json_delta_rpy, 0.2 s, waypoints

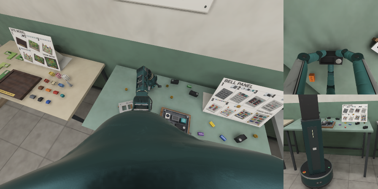R 566 -137 884, 0 0 -100, -13 99 0, 36, tips 0 -23 153, 21 12 152, -27 16 152. Base. Head -7 62. Camera 94 -8 1664, 47 -5 -88, -12 -99 0

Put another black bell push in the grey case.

{"arm": {"position": {"x": 0.0, "y": 0.0, "z": 40.0}, "rotation": {"roll": 0.2, "pitch": 0.0, "yaw": 0.2}, "grip": 0.15, "thumb": {"thumb_x": 0.0, "thumb_y": 1.4, "thumb_z": -0.2}, "index": {"index_x": -3.0, "index_y": -2.0, "index_z": 0.0}, "middle": {"middle_x": 6.0, "middle_y": -3.4, "middle_z": -1.7}}}
